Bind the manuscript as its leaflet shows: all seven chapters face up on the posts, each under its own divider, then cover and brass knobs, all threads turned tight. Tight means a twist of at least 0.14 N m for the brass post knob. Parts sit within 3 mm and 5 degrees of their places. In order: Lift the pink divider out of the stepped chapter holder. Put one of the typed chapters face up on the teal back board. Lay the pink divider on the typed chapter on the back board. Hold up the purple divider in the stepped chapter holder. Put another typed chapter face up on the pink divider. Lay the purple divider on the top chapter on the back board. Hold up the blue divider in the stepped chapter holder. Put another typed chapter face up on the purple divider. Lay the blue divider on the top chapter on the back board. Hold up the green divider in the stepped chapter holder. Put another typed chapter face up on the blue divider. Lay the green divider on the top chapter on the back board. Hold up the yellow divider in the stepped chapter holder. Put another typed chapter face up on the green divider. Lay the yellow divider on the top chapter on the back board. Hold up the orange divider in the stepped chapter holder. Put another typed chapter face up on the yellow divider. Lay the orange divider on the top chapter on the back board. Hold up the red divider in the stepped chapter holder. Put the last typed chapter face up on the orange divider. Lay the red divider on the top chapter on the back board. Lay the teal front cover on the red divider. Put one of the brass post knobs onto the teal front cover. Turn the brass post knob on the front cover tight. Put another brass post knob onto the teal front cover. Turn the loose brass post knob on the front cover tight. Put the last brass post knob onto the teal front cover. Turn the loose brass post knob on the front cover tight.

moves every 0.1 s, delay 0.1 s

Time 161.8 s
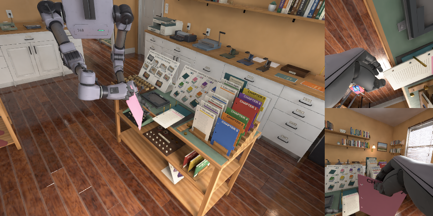C535 R469626463545566561585448493000t515541623i521552625m505550625r488543556l472541550e386602502 L493703531579525444521403487018t515470624i522436625m505437625r489460566l473462559e423634615

L504519504
L502511502
hold
hold
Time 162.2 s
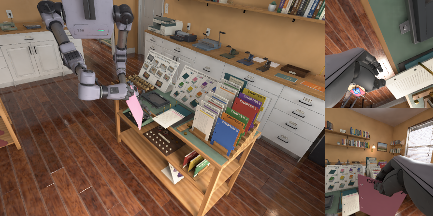C535 R469626463545566561585448493000t515541623i521552625m505550625r488543556l472541550e386602502 L494711532578524442520403486018t515470624i522436625m505437625r489460566l473462559e428635614

hold
L504503496
L508507491500499499500
L512507487
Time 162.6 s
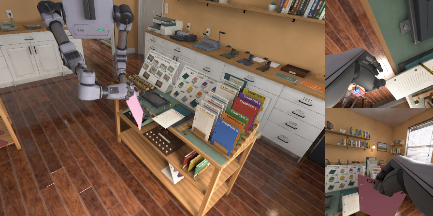C535 R469626463545566561585448493000t515541623i521552625m505550625r488543556l472541550e386602502 L496712532578524442520403486018t515470624i522436625m505437625r489460566l473462559e428635613

L512505488500499499500
L512503490
L511501492
L510500493
